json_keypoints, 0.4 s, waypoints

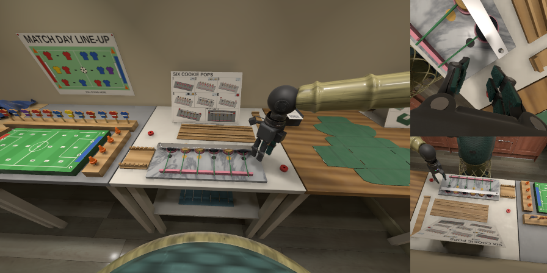R 530 -214 84, 1 1 -100, 61 -79 0, 48. Camera 134 3 503, 75 3 -66, 4 -100 0
{"arm": {"points": [529.1, -215.5, 203.6, 509.5, -187.6, 83.7, 550.9, -241.3, 83.6]}}

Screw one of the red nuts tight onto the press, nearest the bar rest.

{"arm": {"points": [509.7, -290.1, 195.4, 476.9, -283.1, 75.3, 543.5, -296.1, 75.5]}}
